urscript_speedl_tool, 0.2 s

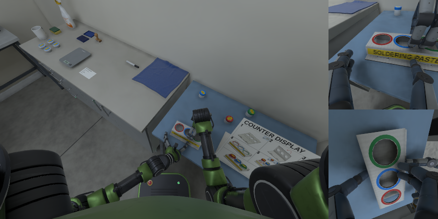R 182 803 308, -16 96 -24, -53 -28 -80, 58, tips 0 -38 136, 12 37 138, -12 38 138. L 78 806 268, 24 44 86, 93 13 -33, 126, tips 0 71 147, 12 -74 147, -12 -74 147. Base. Camera 830, 0 86 51, 100 0 0

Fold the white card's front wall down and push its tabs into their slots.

speedl(in_tool([0.000, 0.003, -0.001, 0.00, 0.00, 0.00]), a=5) # right
rq_move(139) # right
set_thumb([0.000, 0.000, 0.000]) # right
set_index([0.000, 0.000, 0.000]) # right
set_middle([0.000, 0.000, 0.000]) # right
speedl(in_tool([0.000, 0.000, 0.000, 0.00, 0.00, 0.00]), a=5) # left
rq_move(0) # left
set_thumb([0.000, 0.000, 0.000]) # left
set_index([0.000, 0.000, 0.000]) # left
set_middle([0.000, 0.000, 0.000]) # left
set_base([0.000, 0.000, 0.00])
